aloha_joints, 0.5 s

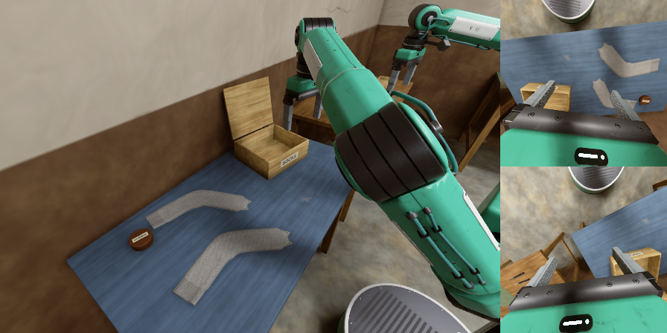R joints 151 32 -124 84 -42 101 -139, 533 -224 1196, 0 0 -100, 0 100 0, 110. L joints 148 33 -126 80 -45 100 -144, 566 248 1184, 0 0 -100, 0 100 0, 110. Torso joints 465. Base. Camera 175 724 1473, 64 -47 -61, -60 -80 -1
[2.580, 0.573, -2.196, 1.396, -0.793, 1.754, -2.514, 1.00, 2.630, 0.555, -2.165, 1.465, -0.740, 1.755, -2.426, 1.00, 0.465, 0.000, 0.000, 0.000]

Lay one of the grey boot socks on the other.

[2.579, 0.574, -2.197, 1.395, -0.794, 1.754, -2.516, 1.00, 2.629, 0.552, -2.165, 1.463, -0.740, 1.755, -2.426, 1.00, 0.465, 0.063, 0.078, 0.093]
